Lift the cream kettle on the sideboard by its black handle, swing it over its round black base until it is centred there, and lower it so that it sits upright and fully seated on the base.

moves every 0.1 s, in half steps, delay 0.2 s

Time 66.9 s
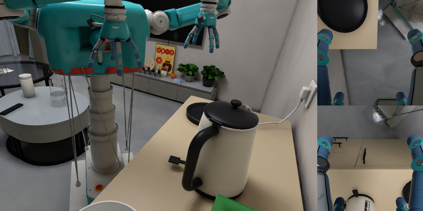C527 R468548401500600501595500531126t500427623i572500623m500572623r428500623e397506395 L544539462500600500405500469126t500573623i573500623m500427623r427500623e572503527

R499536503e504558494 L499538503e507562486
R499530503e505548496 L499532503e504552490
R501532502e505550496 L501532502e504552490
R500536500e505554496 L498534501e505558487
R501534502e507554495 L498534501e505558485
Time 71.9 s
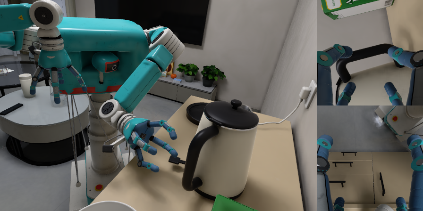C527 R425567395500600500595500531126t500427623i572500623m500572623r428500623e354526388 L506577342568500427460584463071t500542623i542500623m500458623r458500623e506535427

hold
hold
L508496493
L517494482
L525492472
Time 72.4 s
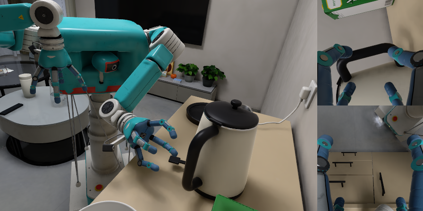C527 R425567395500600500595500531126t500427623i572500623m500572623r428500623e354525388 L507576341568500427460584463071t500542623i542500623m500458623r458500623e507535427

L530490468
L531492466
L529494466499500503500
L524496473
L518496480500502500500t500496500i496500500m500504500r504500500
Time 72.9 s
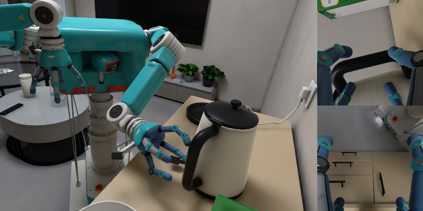C527 R425567395500600500595500531126t500427623i572500623m500572623r428500623e354525388 L515575333568500427460584463071t500542623i542500623m500458623r458500623e507538427

L512496487t500488500i488500500m500512500r512500500
L507498491i488500500m500512500r512500500
L503498497t500489500i488500500m500512500r512500500
Lt500494498i490500497m500512497r510500497
Lt500484494i477500490m500528489r523500490
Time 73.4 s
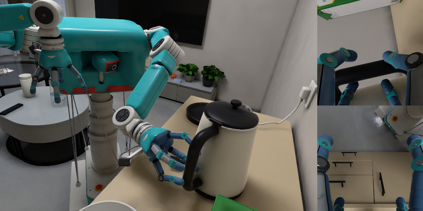C527 R425567395500600500595500531126t500427623i572500623m500572623r428500623e354525388 L519575329568500426459583463054t500532623i532500623m500465624r468500623e507541427

Lt500475488i468500481m500540479r532500481
Lt500475488i473500484m500539479r527500484
Li478500487r523500486
hold
hold
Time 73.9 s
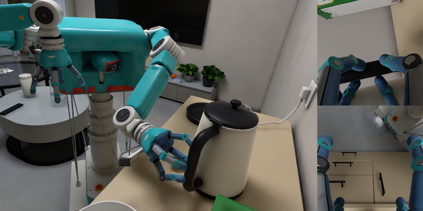C527 R425567395500600500595500531126t500427623i572500623m500572623r428500623e354525388 L519575329568500427459583462044t500527622i517500618m500470623r482500619e507541427

L498488501t500477489
L498474501501500497500
L500448506
L506424519500496496500
R498494505 L520428554501490493500
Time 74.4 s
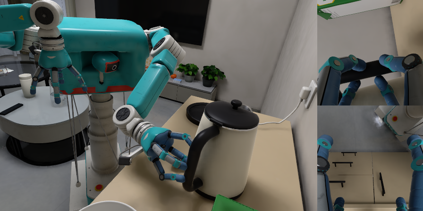C527 R425567394500600501595500531126t500427623i572500623m500572623r428500623e354526388 L519574329568502426457582463044t500527622i517500618m500470623r482500619e508540427

L529452587505484491500
L538474603505480491500
L538482608505480491500
L538490608505480491500
L540488609505480491500e530462520
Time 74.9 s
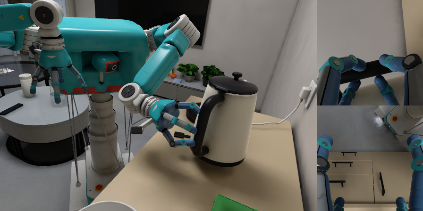C527 R425567395500600501595500531126t500427623i572500623m500572623r428500623e354525388 L526563351577502436461581456044t500527622i517500618m500470623r482500619e520521433

L538490608505480491500e517456521
L538488610507480491500e515458522
L538490608508480493500e510464520
L539490605508480493500e499458520
L534492594508482493500e496464517
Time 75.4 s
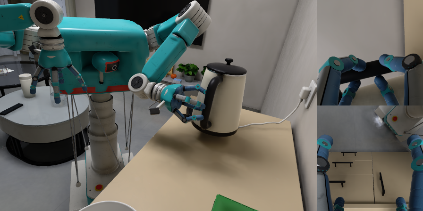C527 R425567395500600501595500531126t500427623i572500623m500572623r428500623e354525388 L534563377586501449469581450044t500527622i517500618m500470623r482500619e527513438

L529494581508484493500e501478513
L522502564508488493500e496486506
L516508550510492492500e487492499
L508510531510494494500e487502495
L504510516e488508492
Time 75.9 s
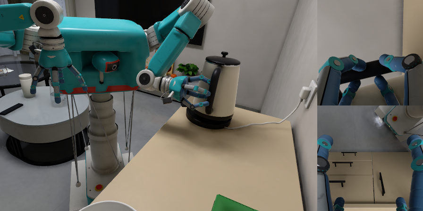C527 R425567395500600500595500531126t500427623i572500623m500572623r428500623e354525388 L542564399592501460476581446044t500527622i517500618m500470623r482500619e529505442

L500506506
L497498503511500491500
L497492503513500490500
hold
L499490503510500494500
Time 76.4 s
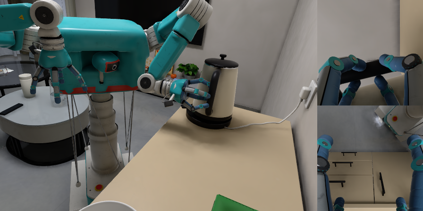C527 R425567395500600501595500531126t500427623i572500623m500572623r428500623e354525388 L543567401592501462478582447044t500527622i517500618m500470623r482500619e528506441

L499492503510500494500
L499492503510500494500
hold
L497492503
L493492505
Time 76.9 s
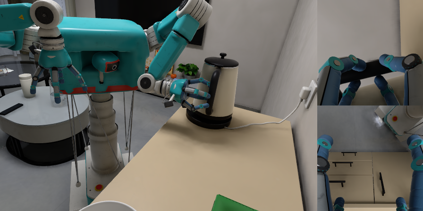C527 R425567395500600500595500531126t500427623i572500623m500572623r428500623e354525388 L543567401592501462478583449044t500527622i517500618m500470623r482500619e527506441

L488494507509500496500
L489500505510500498500
L493506503
L495508504
L497506503e484506492
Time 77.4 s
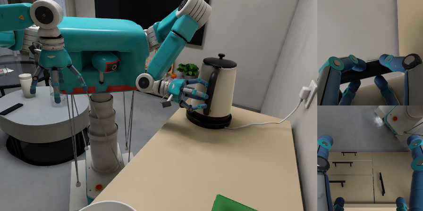C527 R425567395500600500595500531126t500427623i572500623m500572623r428500623e354525388 L541569401592502462477583449044t500527622i517500618m500470623r482500619e527507440

L497504503e477500492
L499502503e478496494
L499500503e485500495
L498502505e494504496
L498502505509500496500e492504497
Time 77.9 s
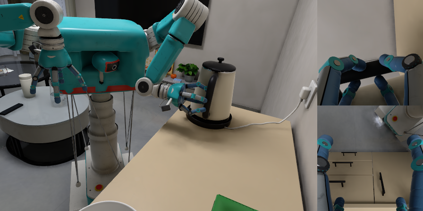C527 R425567395500600500595500531126t500427623i572500623m500572623r428500623e354525388 L541571401592502462477583450044t500527622i517500618m500470623r482500619e524508439

Le495502498
hold
hold
L499492503509500494500
hold
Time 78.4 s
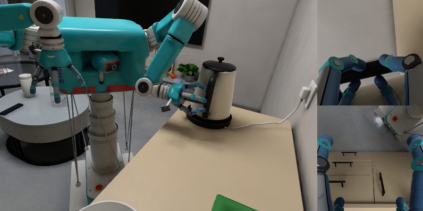C527 R425567395500600500595500531126t500427623i572500623m500572623r428500623e354525388 L541572402592502462478584451043t500527622i517500618m500470623r482500619e523508439

hold
hold
L499492503509500494500
hold
hold
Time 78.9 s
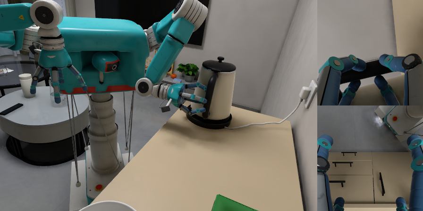C527 R425567395500600500595500531126t500427623i572500623m500572623r428500623e354525388 L541572402592502462478585452044t500527622i517500618m500470623r482500619e523508439

hold
L499492503507500495500r524500485
L498498501493500503500t500481491i483500491m500533483r519500489
L498502501488498507500t500497498i501500500m500514494r500500499
L496504502495500504500t500514502i522500505m500491500r479500504
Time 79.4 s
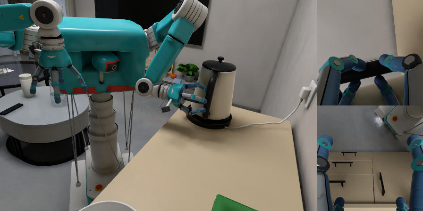C527 R425567395500600500595500531126t500427623i572500623m500572623r428500623e354525388 L541572402592501462478583449043t500526622i517500619m500470623r482500619e524508439

Lt500520501i529500504m500483500r472500503
Lt500522501i526500503m500480500r474500503
Lt500510500i514500500m500486500r486500500
L491498506t500502500m500495500e486496497
L480498510i502500500r498500500e476494495
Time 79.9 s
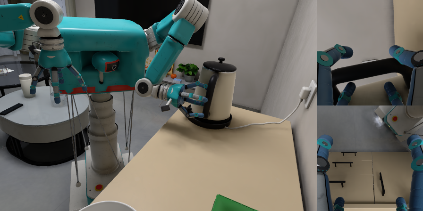C527 R425567395500600500595500531126t500427623i572500623m500572623r428500623e354525388 L541572402592502462476582447081t500548623i545500623m500453623r455500623e524509438

L461492516m500501500e449486493
L447488519m500501500e428478493
L437480519m500501500e413472499
L430476520e410468507
L433470515e407464516
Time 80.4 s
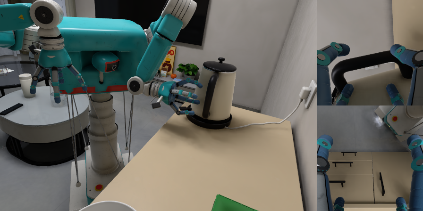C527 R425567395500600500595500531126t500427623i572500623m500572623r428500623e354525388 L531571405592502462476582447080t500546623i546500623m500453623r453500623e514506437

L441468509500498500500e414466522
L455474506e443476519
L469480504
L486488502
hold
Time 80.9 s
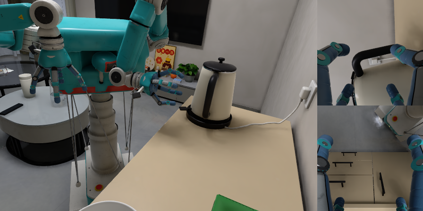C527 R425567395500600500595500531126t500427623i572500623m500572623r428500623e354525388 L516565407592503462476582448080t500546623i546500623m500453623r453500623e492497440

hold
hold
hold
L499496503
hold
